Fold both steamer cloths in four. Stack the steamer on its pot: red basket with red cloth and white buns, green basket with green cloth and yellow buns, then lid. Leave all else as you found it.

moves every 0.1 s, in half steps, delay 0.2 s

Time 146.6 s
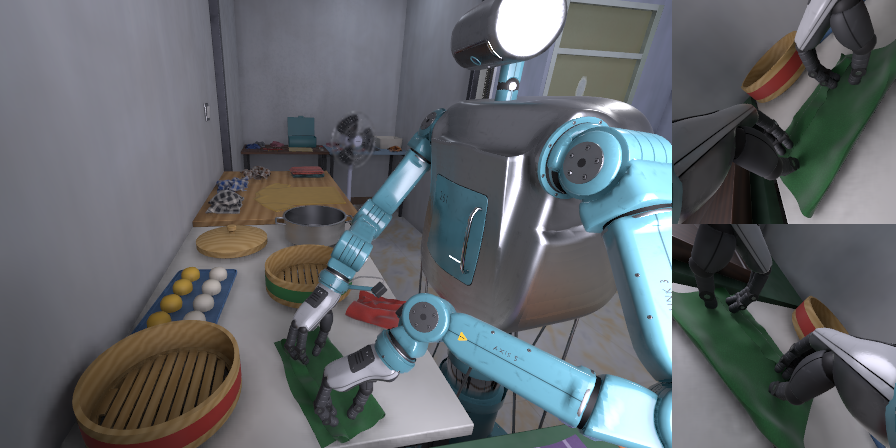C522 R492622378494600495426492433015t515532624i521562625m504562626e528582468 L508622346493600499598507516015t515468625i521438625m504438625e594574305

R498500499t500494500i500506500m500506499 L498502499t500505500i500495500m500495500
R495500496501500498500t500486500i500512500m500512499 L496502498t500512500i500489500m500489500
R493500495t500479500i500516501m500516500 L494500499t500520499i500485500m500487500
R493500495501500498500t500474499i500518500m500518500 L492500499t500526499i500483500m500485500
R495502496503500499500t501471497i500518500m500517500 L492502499499502497500t500530497i500482500m500484500
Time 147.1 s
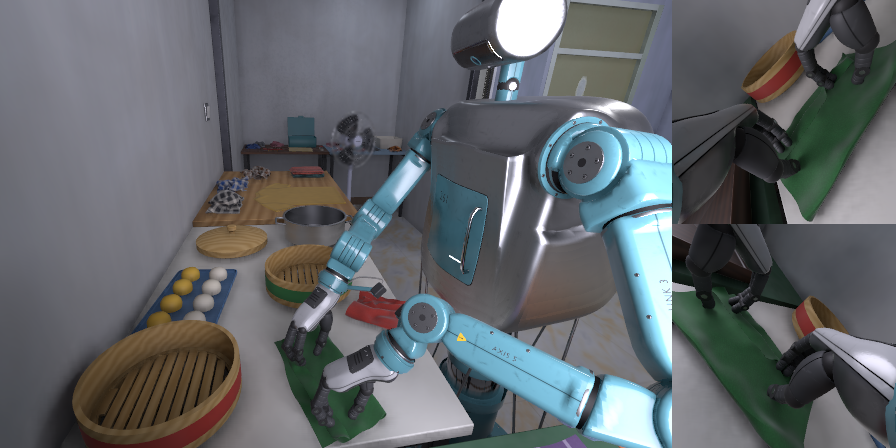C522 R491622378495600495426493433031t515524624i521570625m504570625e528582468 L507622346493600499598507516028t515474624i521431625m504431625e593574305

R495502496t501471496i500521499m500516500 L494502499t500530496i500483500m500482500
R495502496501500498500t500479496 L494502499501500498500t500524496m500486500
R495500496501500498500t500497500i500505500 L494500499t501514498
R495500496t499509503 L492498499501500498500t500494503
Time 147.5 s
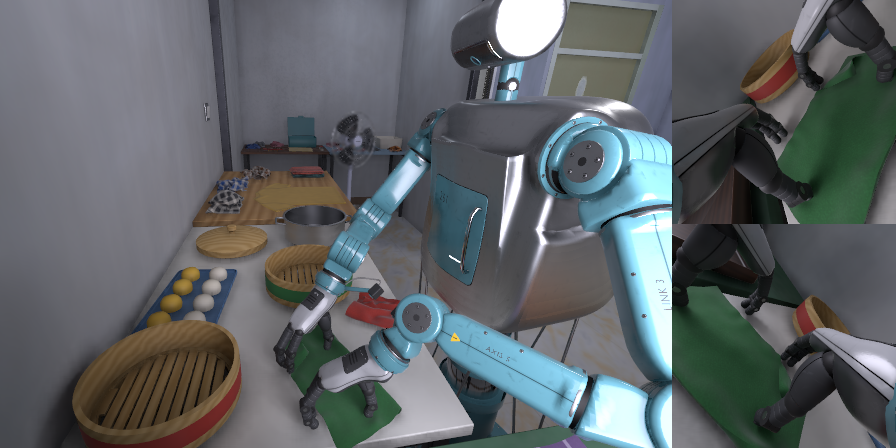C522 R490622377495600496426494433086t516490622i521593625m504591625e527582466 L506622345494600499599506515083t516508622i521409626m504411626e592575305

R494498493t499512503 L492498499t499488504
R494498493501500498500t499509502i500499500 L492500499t499486503
R493500495t500505501i500499500 L494500499
R494502498 L494500499t500495500
